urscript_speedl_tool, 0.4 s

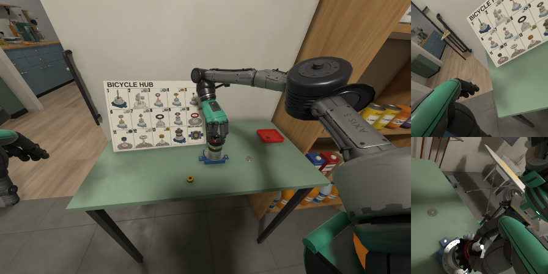R 61 318 430, 0 100 -1, 51 -1 -86, 27, tips 15 25 125, 24 68 126, 6 67 125, -10 40 66, -22 39 59. L -354 254 179, 0 100 0, 41 0 -91, 96, tips 15 12 123, 21 -106 124, 4 -106 125, -13 -107 122, -28 -104 102. Base. Camera 448, 3 61 79, 100 -6 0

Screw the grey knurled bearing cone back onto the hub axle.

speedl(in_tool([-0.001, -0.002, -0.003, 0.00, 0.00, 0.00]), a=5) # right
rq_move(193) # right
set_thumb([-0.001, 0.008, 0.000]) # right
set_index([0.000, -0.009, 0.000]) # right
set_middle([0.000, -0.005, 0.000]) # right
set_ring([0.000, 0.000, 0.000]) # right
set_little([0.000, 0.000, 0.000]) # right
speedl(in_tool([0.000, 0.000, 0.000, 0.00, 0.00, 0.00]), a=5) # left
rq_move(0) # left
set_thumb([0.000, 0.000, 0.000]) # left
set_index([0.000, 0.000, 0.000]) # left
set_middle([0.000, 0.000, 0.000]) # left
set_ring([0.000, 0.000, 0.000]) # left
set_little([0.000, 0.000, 0.000]) # left
set_base([0.000, 0.000, 0.000])
